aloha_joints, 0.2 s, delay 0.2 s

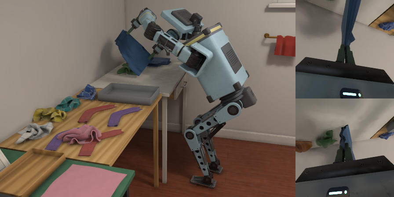R joints 134 26 -90 120 57 -79 80, 533 -18 952, 66 22 -72, -32 95 0, 4. L joints 152 4 -90 62 69 -93 71, 683 49 1152, 69 23 -69, -31 95 1, 5. Torso joints 311. Base. Camera -512 2043 1489, 43 -83 -36, -89 -45 -2
[2.646, 0.071, -1.562, 1.081, 1.198, -1.619, 1.245, 0.04, 2.335, 0.459, -1.578, 2.097, 0.995, -1.379, 1.395, 0.04, 0.311, 0.000, 0.000, 0.000]

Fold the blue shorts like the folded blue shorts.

[2.604, -0.055, -1.527, 0.855, 1.276, -1.678, 1.190, 0.00, 2.417, 0.537, -1.500, 2.140, 1.357, -1.456, 1.288, 0.00, 0.310, 0.000, 0.000, 0.000]
